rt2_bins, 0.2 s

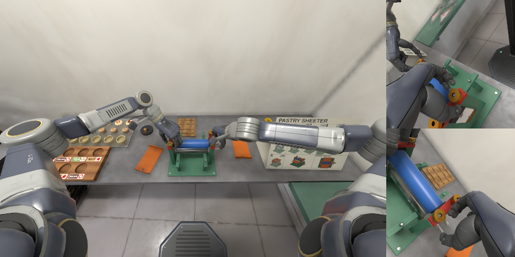R 480 -126 1017, 1 -3 -100, 93 37 -1, 39, tips 15 19 125, 18 73 125, 6 74 125, -10 40 66, -21 39 59. L 473 100 1017, 0 0 -100, 43 90 0, 41, tips 14 -18 125, 24 -75 125, 6 -74 125, -10 -40 65, -22 -39 59. Base. Head 0 48. Camera 115 -9 1528, 66 1 -75, 0 -100 -1

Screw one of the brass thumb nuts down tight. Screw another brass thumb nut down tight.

0 128 129 129 128 128 178 155 128 128 128 129 128 128 128 128 128 128 128 128 128 128 128 127 130 128 129 128 178 147 128 128 128 128 128 128 128 128 128 128 128 128 128 128 128 128 128 129 128 128
